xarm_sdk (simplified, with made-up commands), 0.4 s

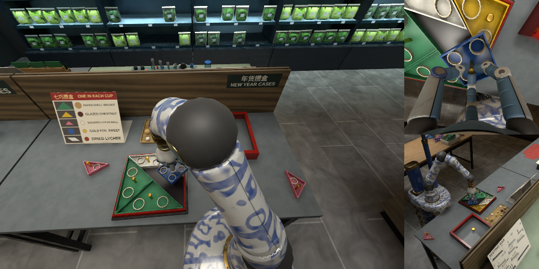R 391 260 118, 1 0 -100, -20 -98 -1, 9, tips 0 -13 145, 11 6 145, -10 6 144. Base. Camera 17 147 750, 65 -3 -76, -5 -100 0
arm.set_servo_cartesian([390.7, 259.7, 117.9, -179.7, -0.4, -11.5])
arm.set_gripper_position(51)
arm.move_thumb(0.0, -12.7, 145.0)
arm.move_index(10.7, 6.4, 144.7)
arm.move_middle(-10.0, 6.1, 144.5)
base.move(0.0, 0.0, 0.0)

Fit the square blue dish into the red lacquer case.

arm.set_servo_cartesian([379.2, 285.8, 87.5, -179.2, -0.3, -10.9])
arm.set_gripper_position(0)
arm.move_thumb(0.0, 1.2, 137.2)
arm.move_index(-6.4, -4.4, 132.7)
arm.move_middle(5.3, -3.0, 134.1)
base.move(0.0, -0.1, 0.0)
